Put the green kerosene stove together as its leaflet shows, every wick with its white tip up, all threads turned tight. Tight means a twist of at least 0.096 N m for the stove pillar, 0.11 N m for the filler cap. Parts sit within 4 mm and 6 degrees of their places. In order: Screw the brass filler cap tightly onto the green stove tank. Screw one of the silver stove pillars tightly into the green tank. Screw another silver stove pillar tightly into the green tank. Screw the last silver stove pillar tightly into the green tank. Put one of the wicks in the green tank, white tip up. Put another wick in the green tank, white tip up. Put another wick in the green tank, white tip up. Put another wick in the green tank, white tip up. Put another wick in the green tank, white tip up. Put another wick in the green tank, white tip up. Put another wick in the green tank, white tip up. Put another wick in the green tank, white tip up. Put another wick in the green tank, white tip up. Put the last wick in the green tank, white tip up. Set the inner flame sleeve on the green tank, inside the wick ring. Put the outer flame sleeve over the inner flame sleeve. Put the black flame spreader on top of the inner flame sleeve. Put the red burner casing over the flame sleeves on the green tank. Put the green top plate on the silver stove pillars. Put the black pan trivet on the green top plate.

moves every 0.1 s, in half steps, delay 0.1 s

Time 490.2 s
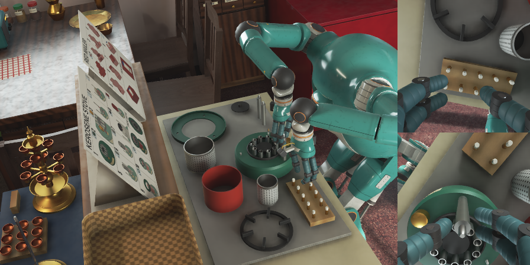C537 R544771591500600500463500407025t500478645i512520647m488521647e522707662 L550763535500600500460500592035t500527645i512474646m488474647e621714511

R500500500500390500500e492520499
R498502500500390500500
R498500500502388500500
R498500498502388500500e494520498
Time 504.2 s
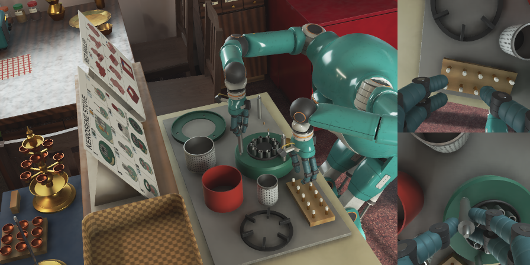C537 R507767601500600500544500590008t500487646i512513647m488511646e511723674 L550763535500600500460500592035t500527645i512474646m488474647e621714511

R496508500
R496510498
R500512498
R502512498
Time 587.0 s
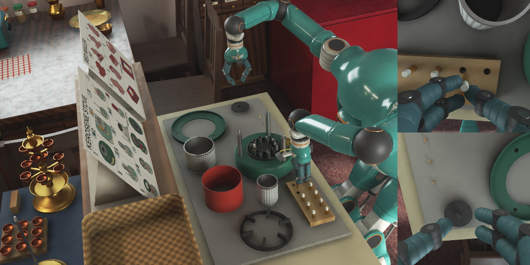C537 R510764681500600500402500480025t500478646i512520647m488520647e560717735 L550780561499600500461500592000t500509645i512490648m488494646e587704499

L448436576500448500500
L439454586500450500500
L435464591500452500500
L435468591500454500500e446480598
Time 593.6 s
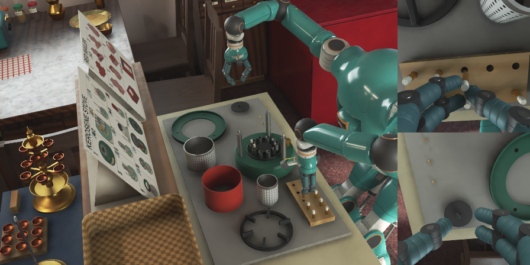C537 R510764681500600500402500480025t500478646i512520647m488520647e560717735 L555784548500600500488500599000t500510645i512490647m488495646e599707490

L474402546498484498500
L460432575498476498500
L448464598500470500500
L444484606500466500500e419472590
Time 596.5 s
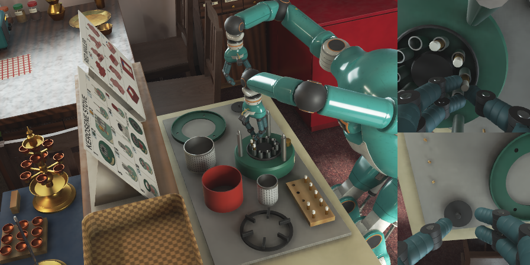C537 R510764681500600500402500480025t500478646i512520647m488520647e560717735 L520783615500600500425500566000t500510645i512490647m488495646e559706553

Lt500501500i500499500m500499500
L500494500t500502500i500498500m500497500
L500474500500504500500t500503499i500497499m500496500
L502450496500508500500t500504499i500496499m500495500
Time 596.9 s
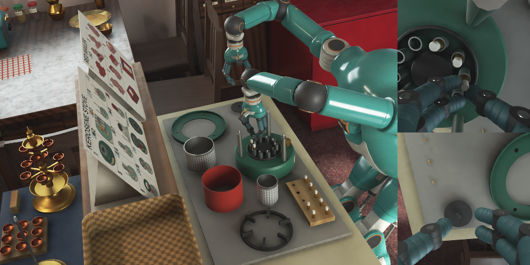C537 R510764681500600500402500480025t500478646i512520647m488520647e560717735 L520780615500600500426500567004t500512645i512488647m488493646e559705553

L507422485500516500500t500504500m500493501e519460483
L517408467500522500500i500498500e527450468
L533434434500524500500m500495500
L545476405500526500500m500497500
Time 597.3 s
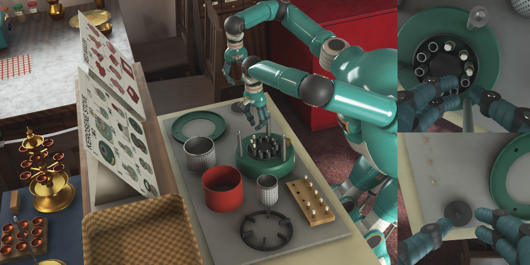C537 R510764681500600500402500480025t500478646i512520647m488520647e560717735 L523764610500600500434500575012t500515645i512485646m488487646e565696544

L550504392500524500500
L554518392500520498500
L554524392500520498500e552504398
L554526392498520500500
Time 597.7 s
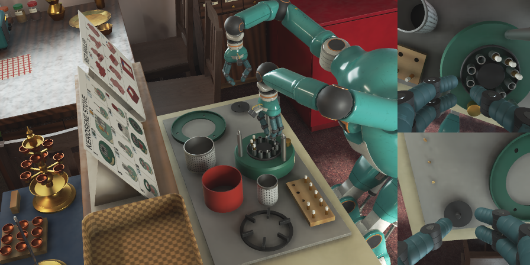C537 R510764681500600500402500480025t500478646i512520647m488520647e560717735 L535766586500600501448499586013t500516645i512485646m488485646e575696519

L554524392498520500500
L554526392500520498500
L552526392500520498500e579524416
L552528396498520500500
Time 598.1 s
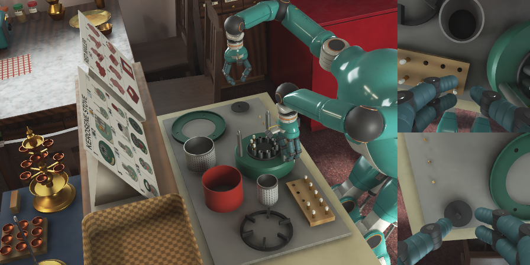C537 R510763681500600500402500480025t500478646i512520647m488520647e560717735 L548772559500600501464499593013t500516645i512485646m488485646e591700498

L550542401498520500500
L543564411500522498500
L529582440500522498500
L516592469500520500500e507530486
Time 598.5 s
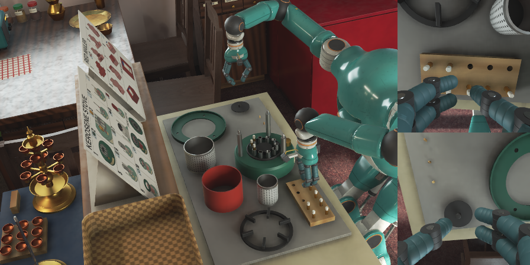C537 R510763681500600500402500480025t500478646i512520647m488520647e560717735 L557786540500600500480500598013t500516645i512485646m488485646e606710486

L507576488498514500500e490522495
L500550498500508500500e486518499
L500524500500504500500
L500508500
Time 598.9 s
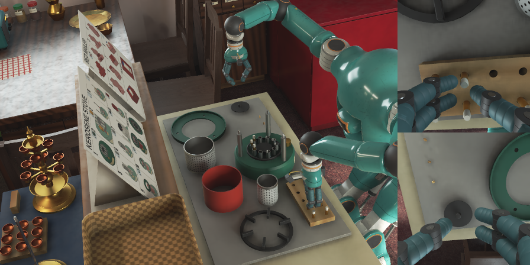C537 R510763681500600500402500480025t500478646i512520647m488520647e560717735 L558797538500600500487500599013t500516645i512485646m488485646e604713485

hold
hold
Lt500496500i500504500m500503500
Lt500495500m500504500
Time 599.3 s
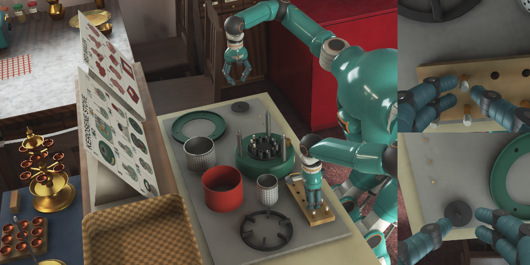C537 R510764681500600500402500480025t500478646i512520647m488520647e560717735 L558798539500600500488500599010t500514645i512487647m488486646e603713485

Lt500495500i500505500m500504500
Lt500495500i500505500m500504500
Lt500495500i500505500m500504500
Lt500501500i500500499m500504500
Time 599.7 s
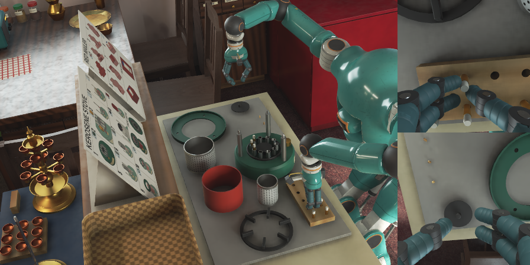C537 R510764681500600500402500480025t500478646i512520647m488520647e560717735 L558798539500600500488500599003t500510646i512490647m488490646e603713485

Lt500501499i500500499m500504500
Lm500504500
Lt500494498i500504499m500501499
hold
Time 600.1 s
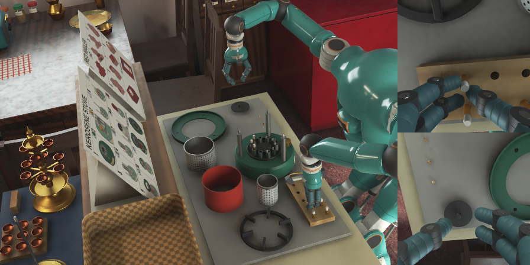C537 R510764681500600500402500480025t500478646i512520647m488520647e560717735 L558798539500600500488500599001t500510645i512489647m488494646e604713485

L500496500i500505499
L500476500
L500452502i500506498
L497422508500498500500
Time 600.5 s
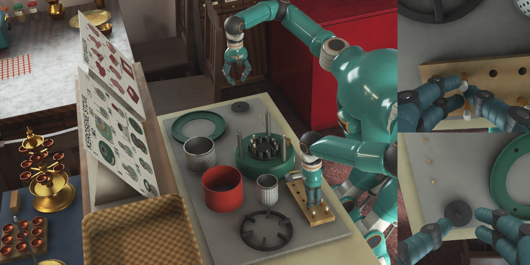C537 R510764681500600500402500480025t500478646i512520647m488520647e560717735 L558790539500600500487500599000t500508645i512489647m488494645e605712485

L493400517e509462513
L481400545500496500500e478454530
L468416574e444456546
L461442595500498498500e421458562
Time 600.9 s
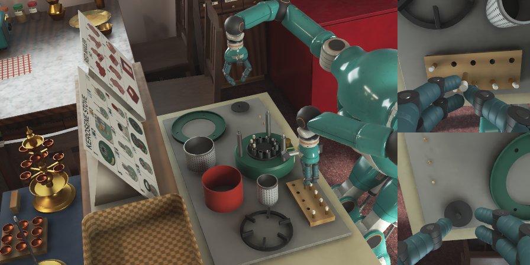C537 R510763681500600500402500480025t500478646i512520647m488520647e560717735 L553770551500600500485500599000t500508645i512489647m488494645e601703491

L456462607500496498500e414462576
L453470611500496500500e418468582
L455470611e425472589
L455470611500498502500e433476593
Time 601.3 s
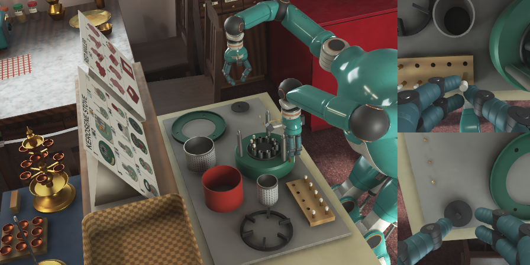C537 R510763681500600500402500480025t500478646i512520647m488520647e560717735 L543763576500600500483500599000t500508645i512489647m488494645e583695509

L455472611500496500500e438484598
L453470611e448486602
L453472613502498502500
L455482613502498502500
